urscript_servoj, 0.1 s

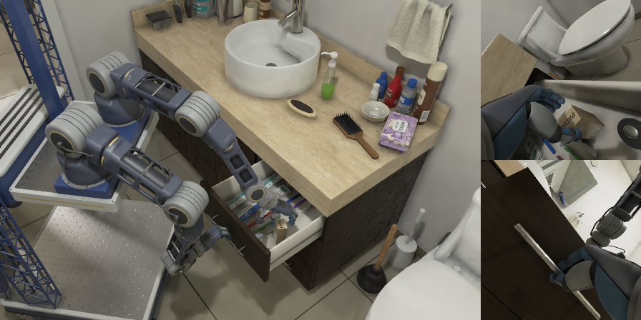R joints 16 109 -3 90 -61 -99 -15, 587 -62 64, 54 54 -64, 45 45 77, 0, tips 13 35 103, 17 41 105, 4 36 102, -11 40 103. L joints -29 82 -14 78 61 -14 -18, 788 -28 117, 0 0 -100, -97 -26 0, 51, tips 12 -7 105, 18 -71 106, 3 -71 105, -10 -72 102. Torso joints 484. Camera 775 -931 1325, -10 70 -71, 99 15 0
servoj([0.2716, 1.9037, -0.0479, 1.5691, -1.0652, -1.7245, -0.2670]) # right
rq_move(255) # right
set_thumb([0.013, 0.035, 0.103]) # right
set_index([0.017, 0.041, 0.105]) # right
set_middle([0.004, 0.036, 0.102]) # right
set_ring([-0.011, 0.040, 0.103]) # right
servoj([-0.5101, 1.4334, -0.2365, 1.3542, 1.0693, -0.2416, -0.3120]) # left
rq_move(94) # left
set_thumb([0.012, -0.007, 0.105]) # left
set_index([0.018, -0.071, 0.106]) # left
set_middle([0.003, -0.071, 0.105]) # left
set_ring([-0.010, -0.072, 0.102]) # left
set_torso([0.484])

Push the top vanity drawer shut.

servoj([0.2720, 1.8983, -0.0490, 1.5798, -1.0637, -1.7265, -0.2718]) # right
set_thumb([0.019, 0.067, 0.083]) # right
set_index([0.015, 0.020, 0.093]) # right
set_middle([0.005, 0.029, 0.097]) # right
set_ring([-0.010, 0.038, 0.101]) # right
servoj([-0.5394, 1.3128, -0.2652, 1.4627, 1.0847, -0.2127, -0.3266]) # left
rq_move(93) # left
